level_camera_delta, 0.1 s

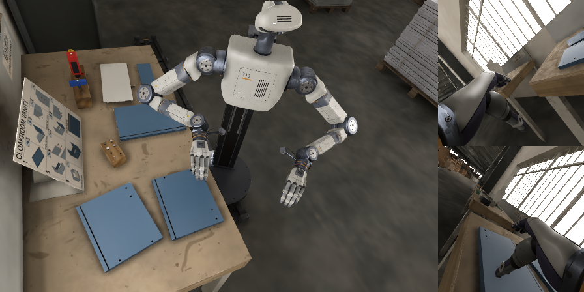R 87 942 627, 6 77 -64, 5 -64 -77, 96, tips 15 -12 123, 21 106 124, 4 106 125, -13 107 122, -28 104 102. L 434 948 548, -29 77 -58, 35 64 68, 96, tips 15 12 123, 21 -106 124, 4 -106 125, -13 -107 122, -28 -104 102. Base. Camera 1888, 13 76 63, 99 -16 0

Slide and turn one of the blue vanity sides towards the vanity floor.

R451501500497517500500t500500500i500500500r500500500 L450500477500511500500t501500500i500500500m500500500 B500500500
